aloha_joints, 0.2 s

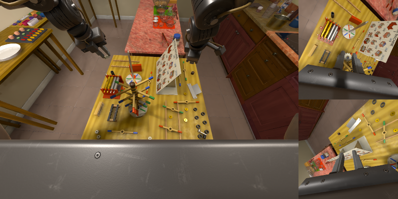R joints 129 16 -124 117 -74 0 116, 547 -223 420, 41 -29 -86, -81 32 -49, 26. L joints 116 40 -102 111 -70 4 -4, 567 223 430, 35 -18 -92, 17 -95 26, 23. Torso joints 934. Base. Head 0 60. Camera 117 0 753, 50 0 -87, 0 -100 0
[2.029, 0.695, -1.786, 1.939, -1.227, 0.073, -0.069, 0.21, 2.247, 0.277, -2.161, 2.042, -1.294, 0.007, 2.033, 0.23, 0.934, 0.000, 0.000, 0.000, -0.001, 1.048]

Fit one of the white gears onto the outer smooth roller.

[1.987, 0.734, -1.777, 1.976, -1.199, 0.021, 0.060, 0.00, 2.246, 0.273, -2.160, 2.039, -1.294, 0.008, 2.033, 0.23, 0.934, 0.000, 0.000, 0.001, 0.001, 1.048]
